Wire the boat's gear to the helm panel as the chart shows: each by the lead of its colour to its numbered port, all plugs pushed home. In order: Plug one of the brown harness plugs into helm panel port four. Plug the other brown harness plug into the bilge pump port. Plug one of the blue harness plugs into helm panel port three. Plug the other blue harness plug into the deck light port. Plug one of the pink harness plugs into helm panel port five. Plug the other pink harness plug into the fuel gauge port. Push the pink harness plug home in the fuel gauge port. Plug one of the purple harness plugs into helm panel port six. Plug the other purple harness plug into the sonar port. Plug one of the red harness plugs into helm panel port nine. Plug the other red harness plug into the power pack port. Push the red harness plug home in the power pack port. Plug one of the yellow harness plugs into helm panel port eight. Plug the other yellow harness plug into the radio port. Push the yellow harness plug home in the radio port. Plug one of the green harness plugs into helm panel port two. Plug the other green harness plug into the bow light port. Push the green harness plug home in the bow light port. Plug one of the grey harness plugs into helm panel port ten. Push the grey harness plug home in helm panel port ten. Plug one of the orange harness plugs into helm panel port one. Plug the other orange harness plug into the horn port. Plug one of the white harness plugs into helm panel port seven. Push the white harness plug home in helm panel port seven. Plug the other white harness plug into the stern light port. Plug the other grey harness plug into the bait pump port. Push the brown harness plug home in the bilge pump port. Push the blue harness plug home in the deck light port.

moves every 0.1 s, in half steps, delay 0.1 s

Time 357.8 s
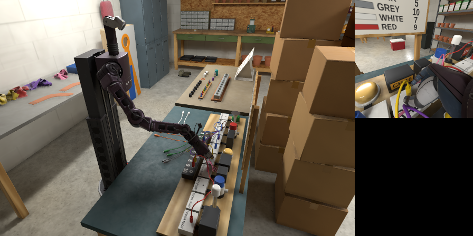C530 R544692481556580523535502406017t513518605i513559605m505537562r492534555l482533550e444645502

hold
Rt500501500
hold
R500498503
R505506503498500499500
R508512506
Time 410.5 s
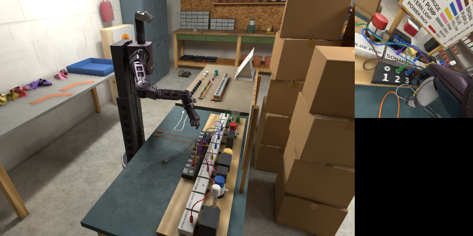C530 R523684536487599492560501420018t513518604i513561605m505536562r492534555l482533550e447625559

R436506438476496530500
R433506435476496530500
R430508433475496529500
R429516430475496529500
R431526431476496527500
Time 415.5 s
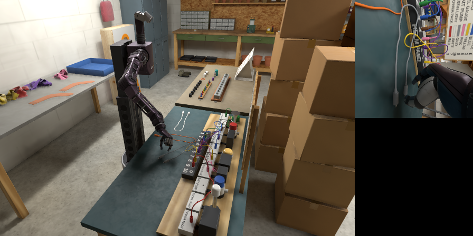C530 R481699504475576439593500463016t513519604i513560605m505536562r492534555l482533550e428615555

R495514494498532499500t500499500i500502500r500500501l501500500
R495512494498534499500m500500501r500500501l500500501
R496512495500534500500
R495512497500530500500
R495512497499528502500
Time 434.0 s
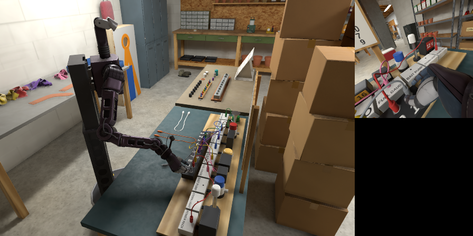C530 R513692457577560520518509402016t513519604i513559605m506537562r492534555l482533550e408657486

R513504506491500499500
R514506508490500497500
R511504508491500499500
R507502507
hold
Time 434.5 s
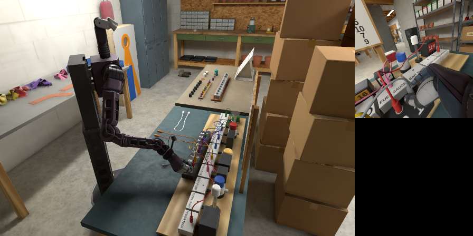C530 R515693458578560516518502402016t513519604i513559605m506537562r492534555l482533550e411660489

hold
Rt500504500i500495500
hold
Rt500504500i500495500
Rt500504500i500494500
Ri500495500
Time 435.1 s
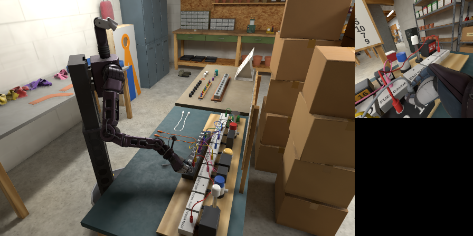C530 R515694458578560516518502402009t513523604i513554606m506537562r492534555l482533550e411660489

Rt500503500i501494500
Rt500504500i500499499
hold
Rt500503499i501494498
Rt501508497i502487496m500500498r500500498l500500499
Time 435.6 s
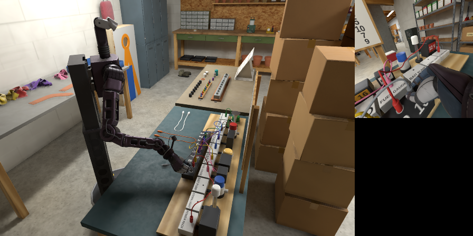C530 R515694458578560516518502402004t513527605i513551605m506537562r492534555l482533550e411660489

Rt501514495i503481494m500500497l500500498
Rt502515495r500500497
Ri503484494m500500497l501500498
Rt502516495r500500498l501500498
Rm500500497r500500498
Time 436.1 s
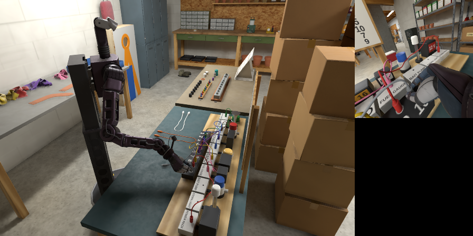C530 R515694458578560516518502402003t512527604i514548606m506537558r492534552l483533547e411660489

Rr500500498l500500498
hold
Rm500500498r500500498l500500498
hold
R500500500t503518493i502482492m500500498r500501498l500501499
R500504500t504524490i504476488m500501498l500501499
R500510500t504525489i504476487
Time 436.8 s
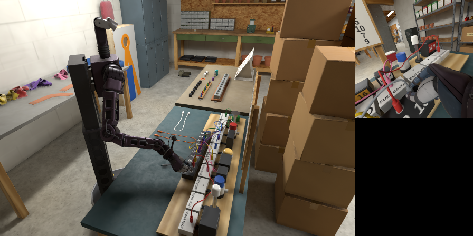C530 R515694458578560516518502402002t513527604i515548606m506537554r492534549l482534544e411660489

R500516500t503526489i504474487r499501499l500501499
R499520502
R500522503
R501522506t501526488r500501499
R503520507
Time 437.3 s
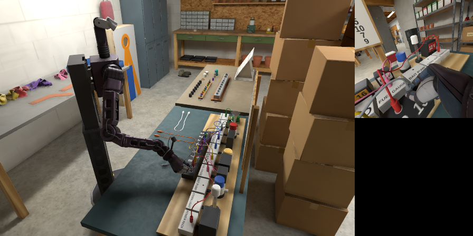C530 R515695458579560516518501402002t515527604i514547606m506538553r491535547l482535543e412661490

R501518506
hold
R502518504
hold
hold
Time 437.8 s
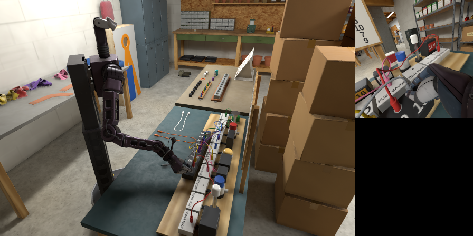C530 R515696458579559515518501402002t516528604i514548606m506538553r492536547l482535543e412661491

R502508504t499513496i502486495
R500498503t499500500i500499500
R502498504t500498500i500502500
Rt500496500i499504500
Rt500491500i499511499m500499502r500500501l500500501
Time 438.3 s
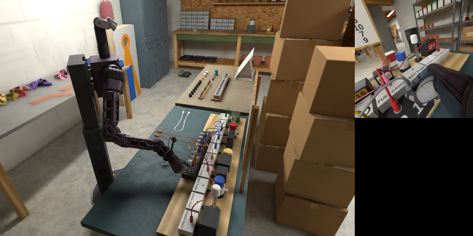C530 R515695458578560516518502402005t515526604i514550606m506538553r492536547l482535543e412661490

R499498504t499491500i499511499m500499505r500497503l501498502
Rt498496500i499507499m500498506r500498505l500498504
Rt498500500i499501500m500499506r500499503l500499503
R497496500t499500500i499500500r500500502l500500502
R487486498t499499500m499501503r500500502l500501503
